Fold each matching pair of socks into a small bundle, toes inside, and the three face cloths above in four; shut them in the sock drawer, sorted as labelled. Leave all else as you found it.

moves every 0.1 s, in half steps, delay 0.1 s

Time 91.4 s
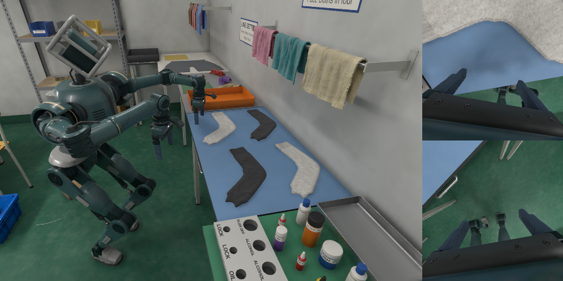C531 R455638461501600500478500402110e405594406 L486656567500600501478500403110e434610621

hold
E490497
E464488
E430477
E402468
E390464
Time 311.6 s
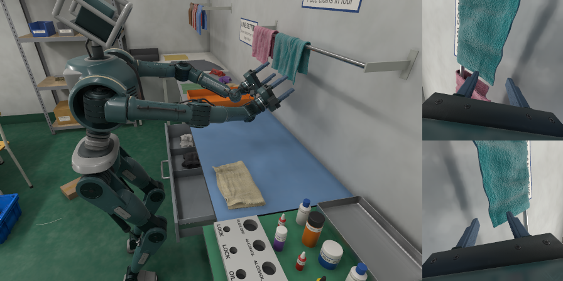C531 R587577500580442518444418488060e492587441 L577576547580443518556582512060e466584562

R510470502 L508472502
R505476503 L506476501
R504486501 L502486500
hold
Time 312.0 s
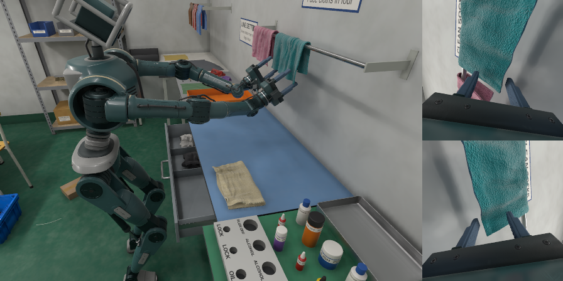C531 R589571501580442518444418488060e492584442 L579570548580443519556582512060e467581561

R500500500
hold
hold
R500500500500500500495 L500500500500500500495
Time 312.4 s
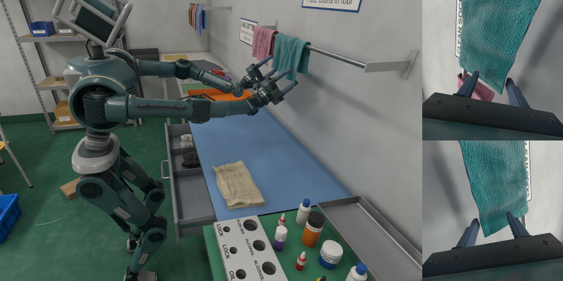C531 R589570501580442518444418488060e492584442 L579569548580443519556582512060e466581561

hold
R500500500500500500495 L500500500500500500495
R500500500500500500495
L500500500500500500495
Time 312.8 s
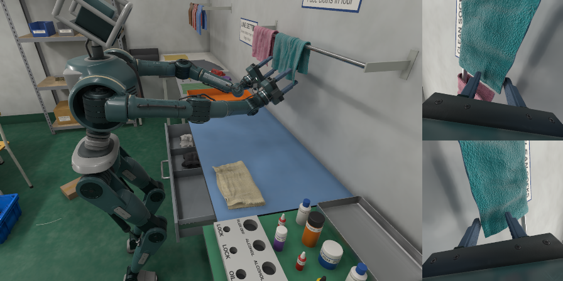C531 R589570501580442518444418488054e492584442 L579569548580443519556582512050e466581561

R500500500500500500495
L500500500500500500495
R500500500500500500495
L500500500500500500495
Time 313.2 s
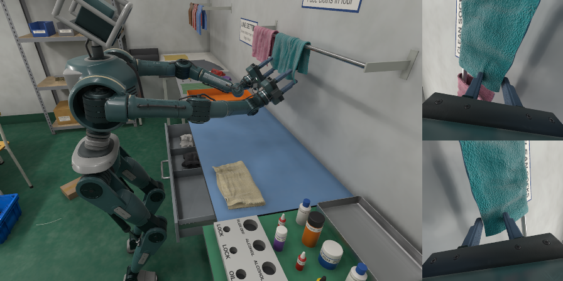C531 R589570501580442518444418488045e492584442 L579569548580443519556582512040e466581561

R500500500500500500495
L500500500500500500495
R500500500500500500495
L500500500500500500495
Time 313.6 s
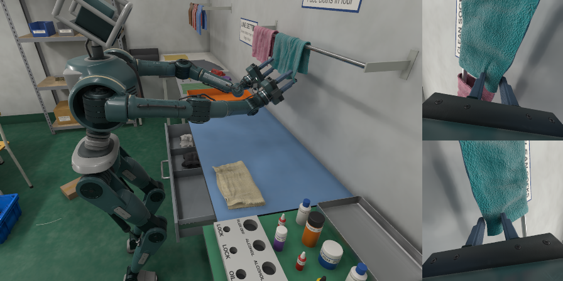C531 R589570501580442518444418488035e492584442 L579569548580443519556582512030e466581561

R500500500500500500495
L500500500500500500495
R500500500500500500495
L500500500500500500495
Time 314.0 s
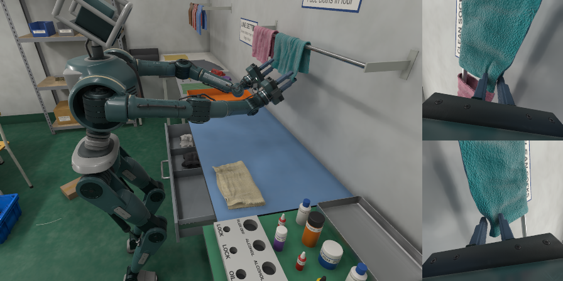C531 R589570501580442518444418488025e492584442 L579569548580443519556582512020e466581561

R500500500500500500495
L500500500500500500495
R500500500500500500495
L500500500500500500497
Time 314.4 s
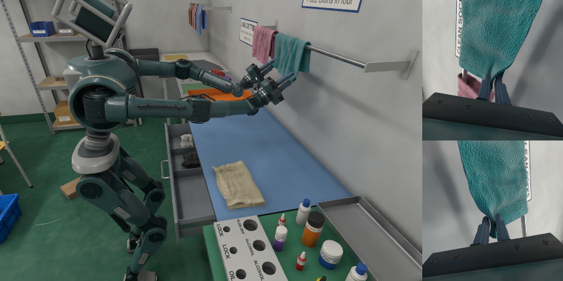C531 R589570501580442518444418488015e492584442 L579569548580443519556582512010e466581561

R500500500500500500497
L500500500500500500497
R500500500500500500497
hold
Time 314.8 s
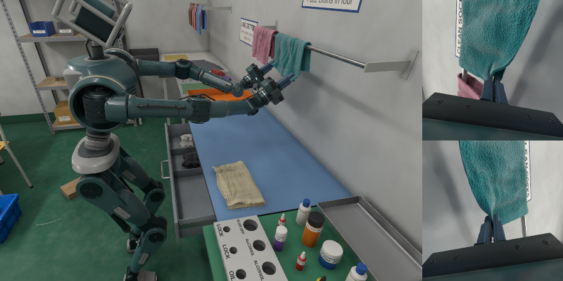C531 R589570501580442518444418488006e492584442 L579569548580443519556582512003e466581561

hold
hold
L500500500500500500504
R500500500500500500504
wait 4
R492500498499500504500 L492500498500500502500
R481498494498500508500e511480457 L480498496501500506500
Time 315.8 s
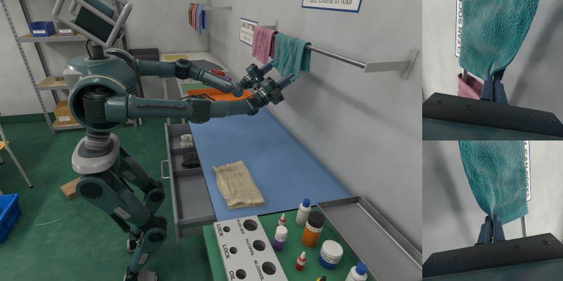C531 R589570501580442518444418488004e492584442 L579569548580443519556582512003e466581561

R471492490498500510500e514476446 L471496494500502508500
R466490489498500510500e509476440 L465494492498502510500
R459490489497500512500e507476440 L459496491497500512500e477476548
R452488486497500514500 L451494490497500514500e477470550
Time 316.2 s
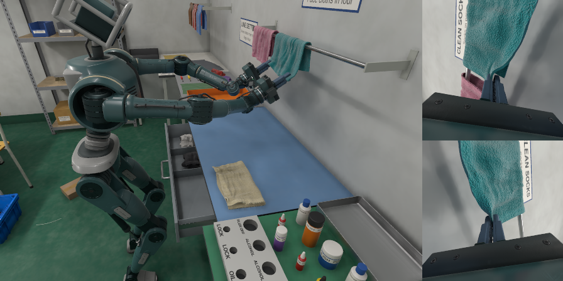C531 R583569499584449519450414489004e494579429 L573569546584448518550586511003e462576572

R444486486497500516500 L443494488497500516500
R440486485496500518500 L439492487496500518500
R436484484495500522500 L436486484496500520500
R432482483495500523500e493462447 L432484485495500522500e482486529
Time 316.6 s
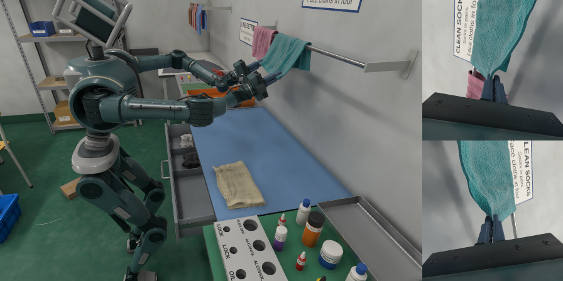C531 R573566496589458519459409491004e494575419 L562568544588457520542591509003e458572580

R430480483495500523500e491460455 L430482485495502523500e467460538
R432480483495500523500e490460461 L430482485495502525500
R432482483495500523500 L430482485495500523500
R432482485495500523500 L430484485495500523500
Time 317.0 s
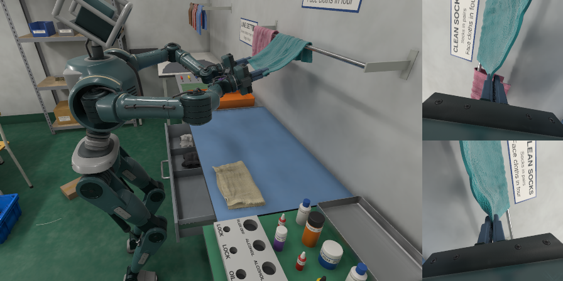C531 R558563493594474521475403494004e492568409 L548564541594473520526596506003e451565588

R430488485495500525500 L430488485495500525500
R430492483494502527500 L429492487494500527500
R428496483493502531500e489466483 L428496485493500531500e477464513
R426498482492500535500e488462487 L425500486492500535500e476460509
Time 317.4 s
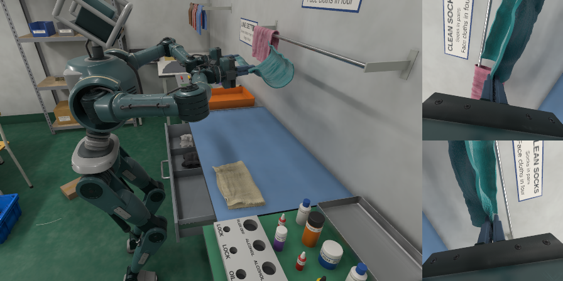C531 R541560489598495521495400499004e490560402 L531562538598494521506600502003e444557594

R424498484492500537500e490462490 L423500486492500537500e476460507
R426500484492500539500e491468496 L423502486492500537500
R433500486492500539500e492470500 L433502488492500537500
R441504487492502537500e493472503 L441506489492498537500
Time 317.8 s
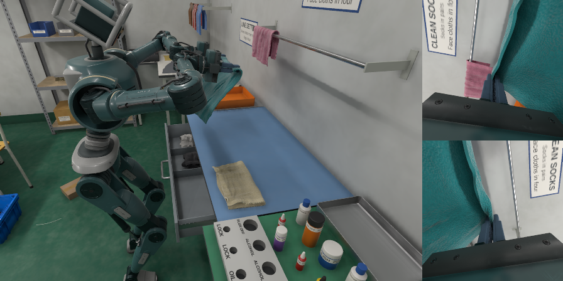C531 R527560486596518522517402504004e488555401 L517561535596517521484599497003e440551595

R449514489492502535500 L447516489492498535500
R453528492493500533500 L451530490493500533500
R457544491494500529500 L459544491491500531500
R461556492494500527500 L464554494492500527500
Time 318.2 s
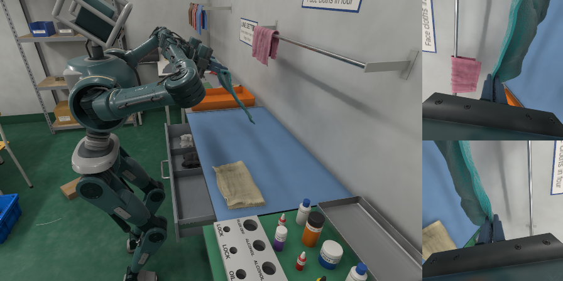C531 R516562484589542520541409509004e487551401 L505564533589541520460591492003e438547595

R468560495495500525500 L471562494495500525500
R474560497495500523500 L475562495495500523500
R480556498495500522500 L480558496495500522500
R484552497496500518500 L486552499496500518500e503514503
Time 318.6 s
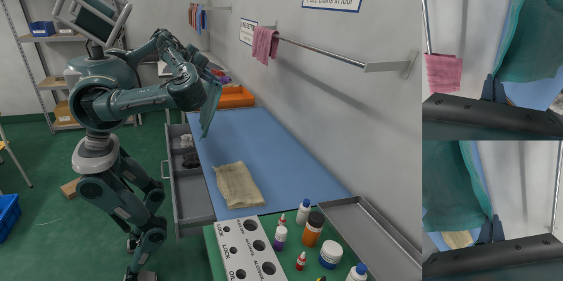C531 R509574482580558518556418513004e488554402 L498576532580557518444582488003e439550595

R488544497497500516500 L490544500497500514500e502508502
R492536498497500512500 L492534498497500512500
R496522501 L496520499
L498508500
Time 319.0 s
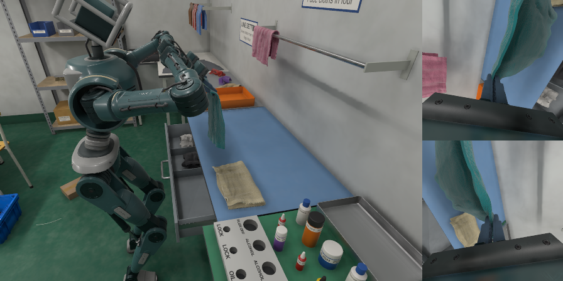C531 R506584482573567516565426515004e489558403 L496586531573566516435575486003e440553596

hold
hold
hold
hold
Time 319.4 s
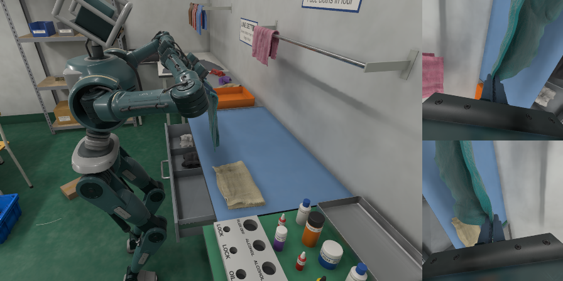C531 R506585482573567516565426515004e490558403 L495587531573566516435575486003e439553596

E500505
E500519
E500533
R500500500500500502500 E500534
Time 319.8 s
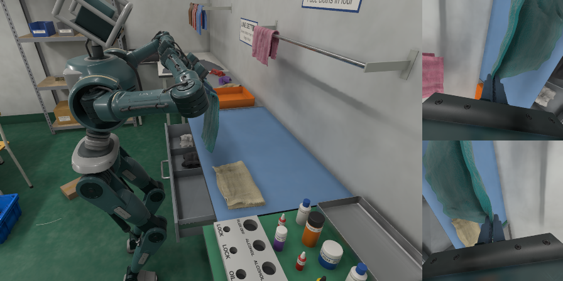C531 R506585482573567516565426515004e490558403 L495587531573566516435575486003e439553596

hold
hold
hold
hold
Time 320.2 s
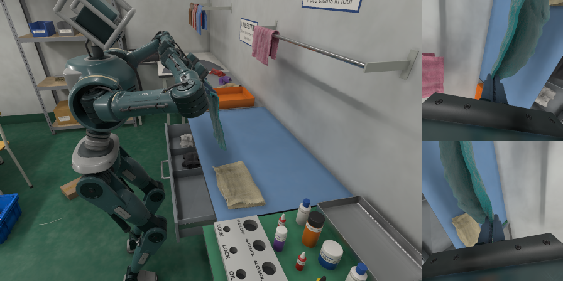C531 R506585482572567516566426515004e490558403 L495587531573566516435575486003e439553596

hold
hold
hold
R500508502 L500508502500500502500
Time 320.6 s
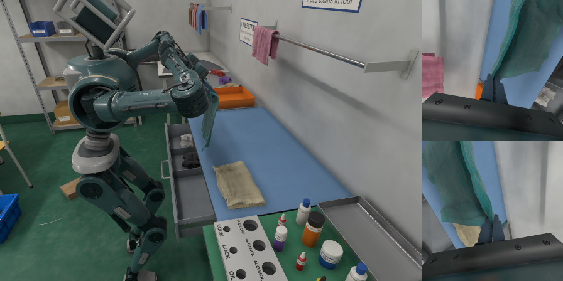C531 R506585482572567516566426515004e490558403 L495587531573566516435575486003e439553596

R499518504 L501518504
R499528506500500502500 L501528506499500504500
R500534508499500504500 L501532506
R502538509 L503536507499498504500
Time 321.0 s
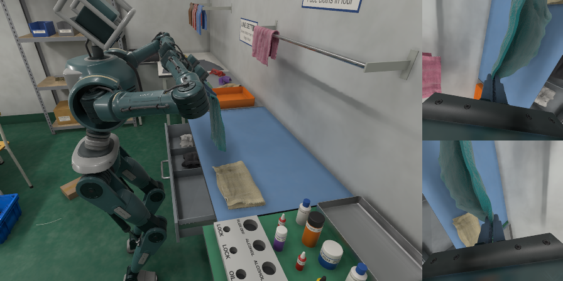C531 R506588483572567516566426515004e490560403 L496590532572567516434574486003e439555597

R507542508499500504500 L505540507499498506500
R515544507499500504500 L515542507499500506500
R525544507499500504500e502520502 L525544507
R533542507499500504500e500516498 L533544509499500504500
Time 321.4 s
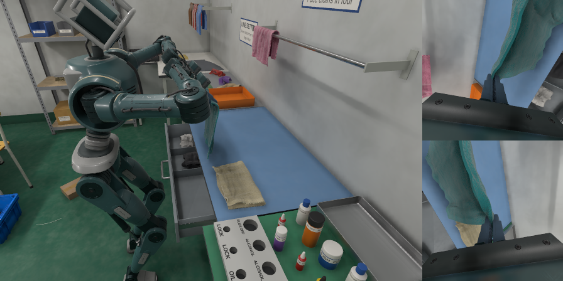C531 R508596484570569516568428515004e491564405 L497598533570570516432572485003e440559597

R537542508 L537542510
R539540508 L541538511
R539542510 L541540509
R539540510 L539540508
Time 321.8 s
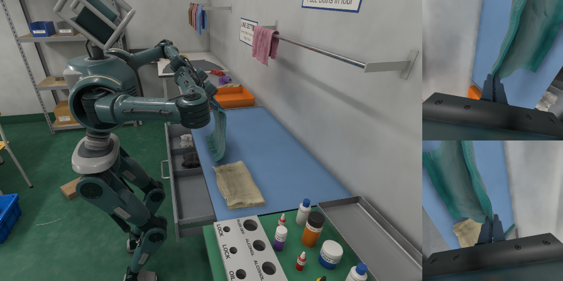C531 R515605486569570515569429515004e491569404 L505607535569571516431570485003e441564597

R539540508 L539538508
R537540508 L539540510e507516497
R537540510 L539540510e510514492
R539540510 L539540510e510514492
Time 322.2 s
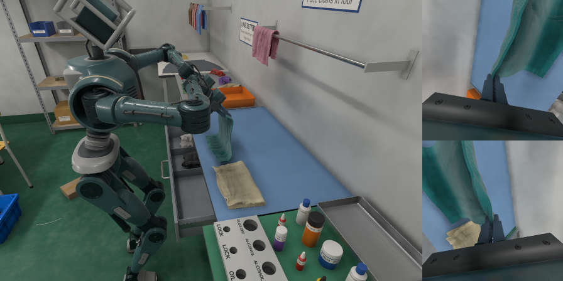C531 R523613488569570515569429515004e492573405 L513615537569571516431570485003e443569596

R539540508 L537538508
R539538508 L539538508
R537538508 L539538508498500500500
R535536509 L537536510
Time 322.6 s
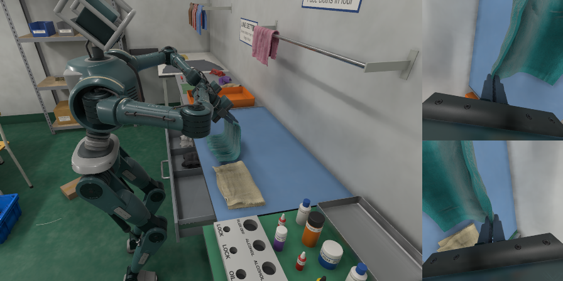C531 R532622490569570515569429515004e492578407 L521623539569571516431570485003e445572594

R533534509 L533532509
R529528508 L527528506
R523526505e501506513 L523524505
R520520504 L519520506
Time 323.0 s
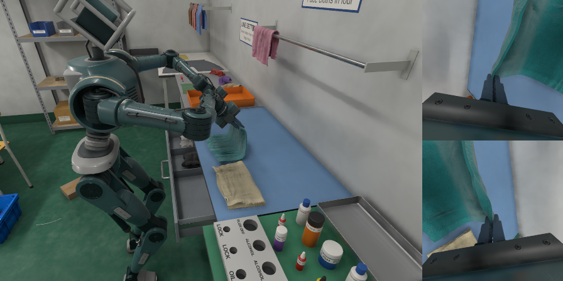C531 R539629492569571515569429515004e492582410 L528630541569571515431570485003e447576592

R514514503 L515516505
R508508502
L504500499
hold
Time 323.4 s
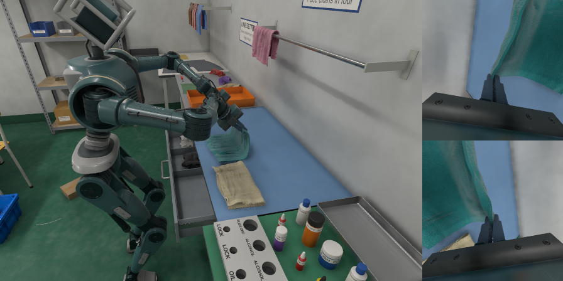C531 R542632493569570515569429515004e493583411 L531634542569571515431571485003e448578591

hold
hold
L498500500
R495502495 L491500496
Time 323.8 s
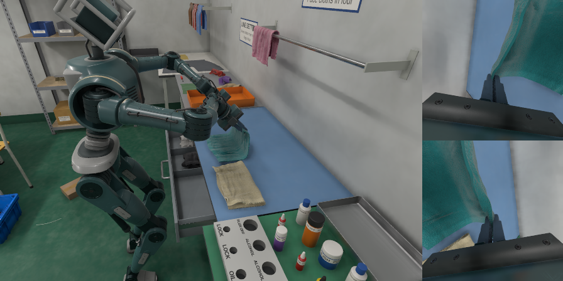C531 R542632493569570515569429515004e493583411 L531634542569571515431571485003e449578591

R488504491 L481502492
R481508486 L472504486
R477510485500500502500 L465508482
R471514484 L459512481
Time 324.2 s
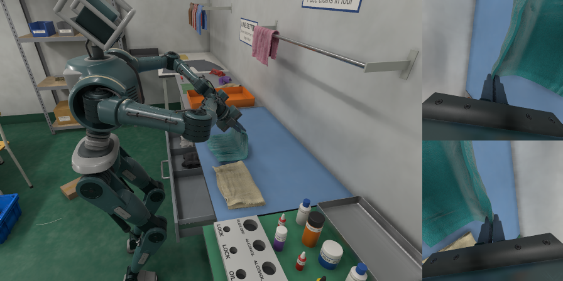C531 R540633491569570516569429515004e492583409 L528634540569571515431571485003e448578592

R469518483 L457516481
R466526485500500498500 L457522481500500498500
R466532487 L461530483
R466536487500500498500 L462538486502500498500e501518496
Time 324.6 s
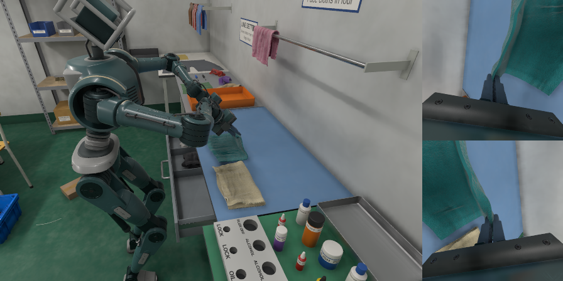C531 R534636488569570516569429515004e491585406 L519637536570570515431571485003e447580592

R470538489500500498500 L464542486500500498500e501522494
R470542489501500496500 L464544486501500496500e498526498
R471542492501500496500 L468544489501500496500
R473542490501500496500 L470544489501500496500
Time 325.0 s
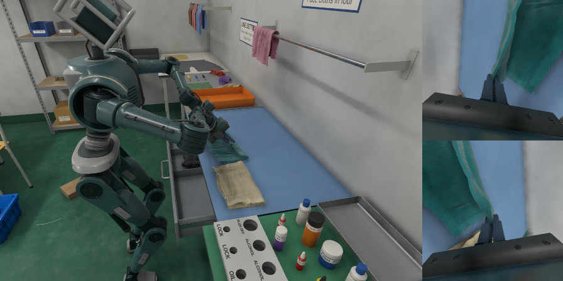C531 R527645485571569516567427515004e489591404 L512645533571569516433573485003e447585592

R473544490501500496500 L471546492501500496500
R477540493501500496500e494522501 L477544493501500496500
R480536496501500496500e495520505 L480538496501500496500
R486530497501500496500e496516507 L486532497501500496500
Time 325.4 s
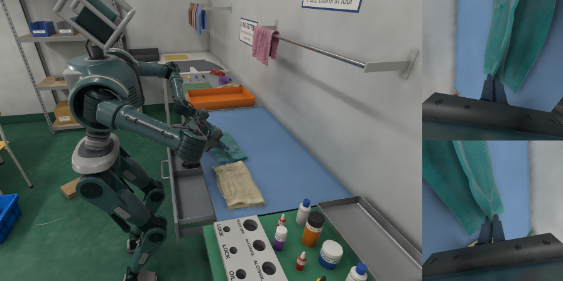C531 R522653483573566516565425514004e488596403 L506654531573566516435575486003e446592590

R490524498e495516503 L490524498
R494512499e498508502 L494512499
hold
hold
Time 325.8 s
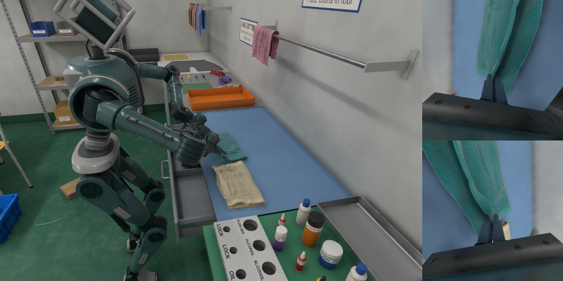C531 R519658483574565516563424513004e487599404 L503659531575565516437576486003e446596590

R500500500
R500498500 L502498500
R504486501 L504486501
R508472502498500502500 L510472502
R514458503497500503500 L516456503499500504500
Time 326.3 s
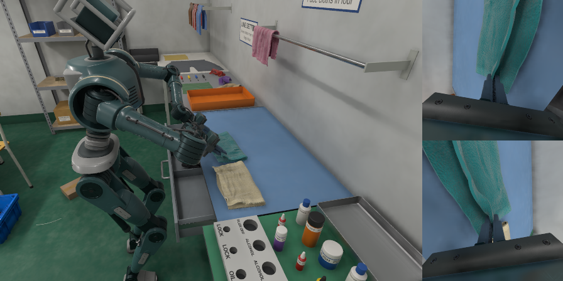C531 R520657483574565517563424514004e487598404 L504658531574565516437576486003e446595590

R518450502499500506500 L523448505
R526446503499500506500 L529444506499500506500e507456508
R533448507499500506500 L537444510499500506500e510452500
R545450512 L548444512499498506500e508460502
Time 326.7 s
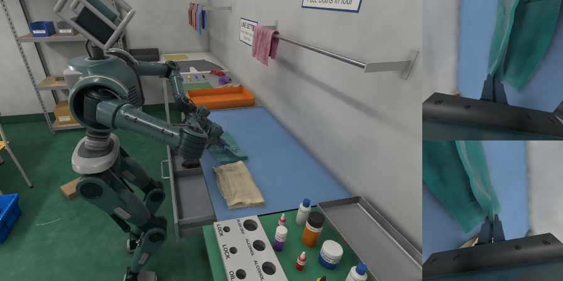C531 R523647484572567516566426515004e489593403 L508649532573567516435574486003e447589591

R552454515499500504500 L556450514499500504500e509466496
R560462515499500504500 L563458513499500504500
R566468516499500504500 L567464514499500504500
R567484514499500504500 L568480517
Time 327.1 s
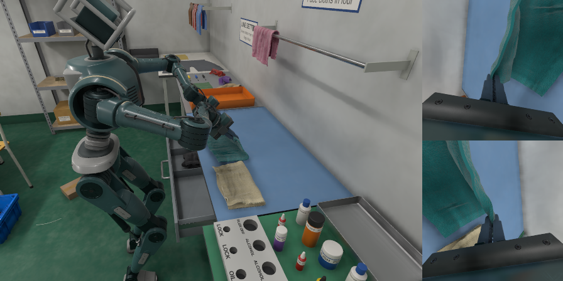C531 R534638486571569515568428515004e491586405 L519638534570569516432572485003e448581591

R564498516e508490528 L566496516
R558514514 L562512515
R552520513 L556520514
R543524509 L545522512
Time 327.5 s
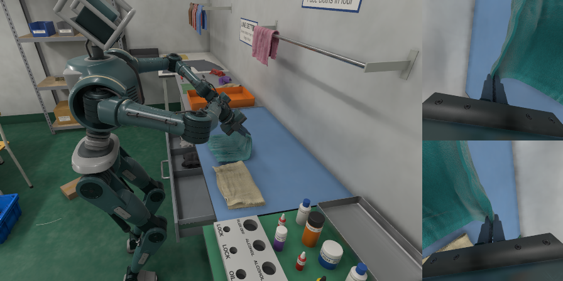C531 R547636490569570515569429515004e492584410 L533636538569570516431571485003e452580588

R531522507 L533520509
R516514503 L518514504
hold
hold
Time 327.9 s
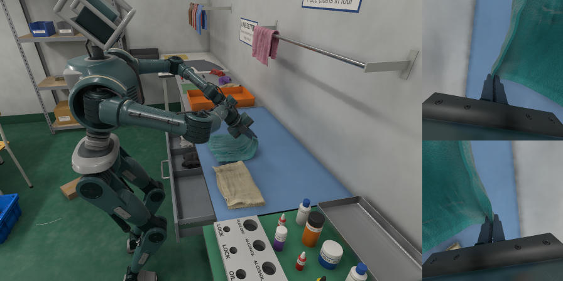C531 R554641491569570515569429515004e492587414 L541640540569570516432571485003e454582585

hold
R492498498 L490498498500500502500
R482496496 L480496496
R473492494 L471494494e491490512
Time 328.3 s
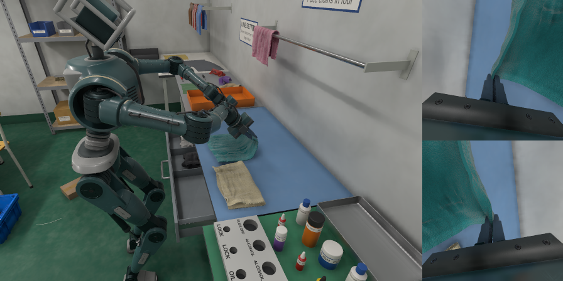C531 R554641491570570515569429515004e492587413 L540641539569570516431571485003e454582585

R465494491500500502500 L465494492e491490512
R459496489 L457496491
R453498488 L449498489500500502500
R453500490 L447502489
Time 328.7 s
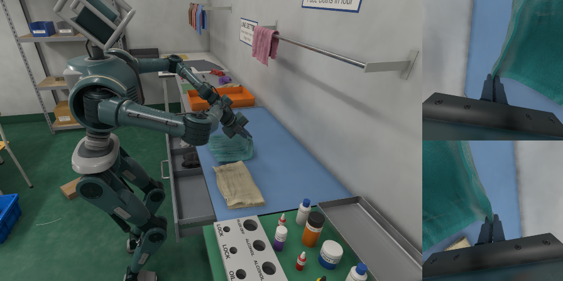C531 R547639489569571515569429515004e492586410 L533639538569570516431571485003e452581588

R453504488500500500500 L450506487
R455514488500500498500e495504485 L452516488500500498500
R453522490 L453522488
R455528490500500498500 L453530488500500498500
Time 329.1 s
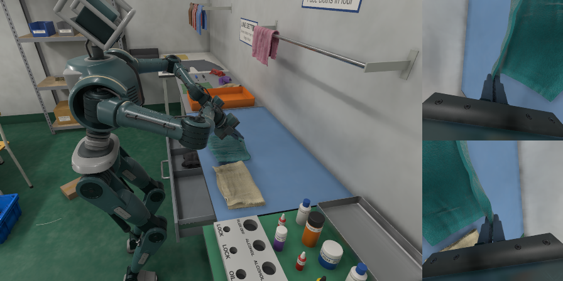C531 R537640487570570515568429515004e491587406 L522640535570570516431571485003e449582590

R459532491500500498500 L455534488500500498500
R463532490501500496500 L457536489501500496500
R463532490501500496500 L461536492501500496500
R465534491501500496500 L463538492501500496500e497524497
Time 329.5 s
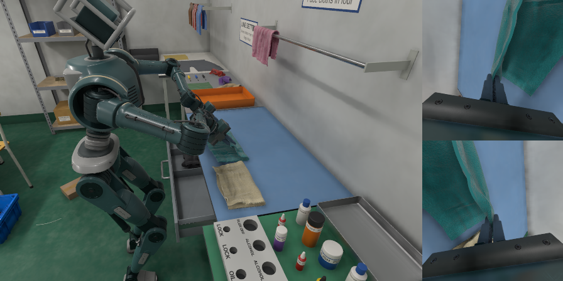C531 R528647485571568516567427515004e489591404 L513647533571568516433573485003e447587591

R469536493501500496500 L465540492501500496500e497524495
R473536494501500496500 L471536492501500496500e497526495
R478530495501500496500 L477534493501500496500e497524495
R484526497 L482528496
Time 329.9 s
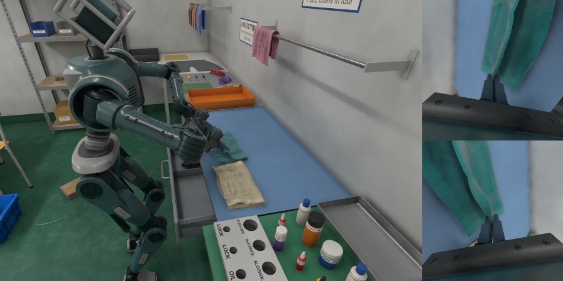C531 R522654483574566516564425514004e488597403 L505655531573566516435575486003e446593590

R488520497500500498500 L486520497500500498500
R494512499 L492512498
hold
hold
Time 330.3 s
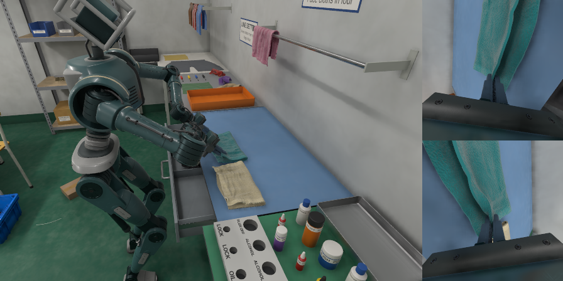C531 R519658483575564516563424514004e487600403 L502659530574565516437576486003e446596590

hold
R496500499500500500520 L498500500500500498521
R494500499 L496500499
R492500498 L494500499
R494500499 L496498499
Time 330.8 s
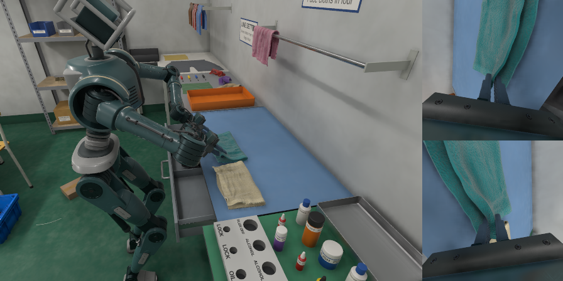C531 R519658483575564516563424514017e486600403 L502660530575564516437577486013e446596590

L498500500
R498500500
hold
hold
hold
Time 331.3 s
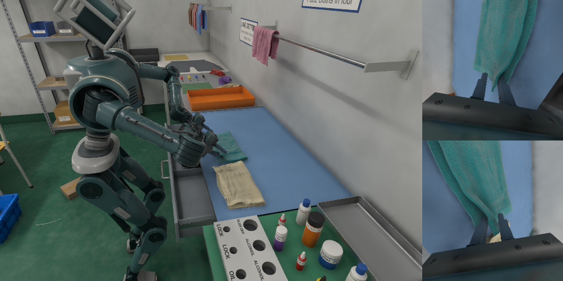C531 R518658483575565516563424514024e486600403 L501659530575564516437577486024e445597590

R484494497 L485492495
R467486491e499496494 L469484491
R457476489e500492492 L459476489
R461466490500500498500e502490492 L461468492
